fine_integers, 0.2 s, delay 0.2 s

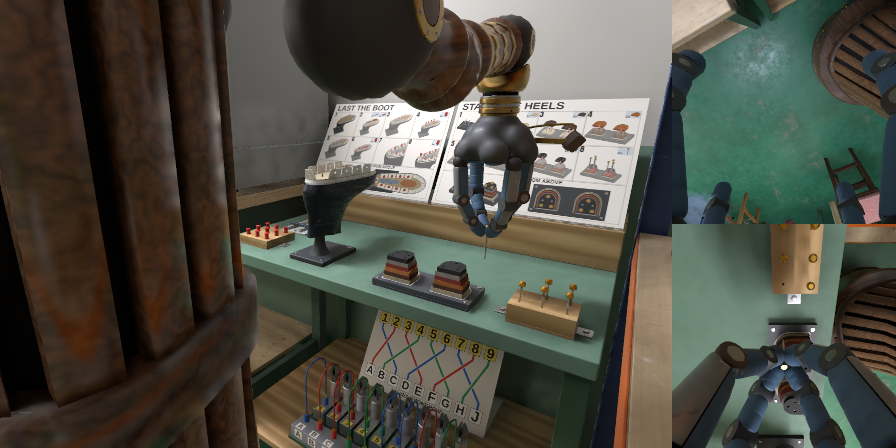R 397 -376 140, 1 -1 -100, -42 91 -1, 5, tips 0 -12 179, 12 0 179, 0 13 179, -12 0 179. L 348 352 277, 0 0 -100, 0 -100 0, 195, tips 0 110 179, 110 0 179, 0 -110 179, -110 0 179. Base. Camera -295 -320 321, 92 29 -27, 30 -96 0
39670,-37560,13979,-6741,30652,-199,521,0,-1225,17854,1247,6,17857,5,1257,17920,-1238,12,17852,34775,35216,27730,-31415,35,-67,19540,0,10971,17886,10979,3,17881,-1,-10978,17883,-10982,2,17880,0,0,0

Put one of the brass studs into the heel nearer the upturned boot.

43103,-26773,14661,-6753,30674,-98,0,0,-460,17417,68,6,17165,14,-48,17185,-106,12,17186,34787,35287,27712,-31434,35,-73,19540,0,10979,17881,10986,0,17877,-2,-10986,17877,-10985,0,17878,1,5,-2
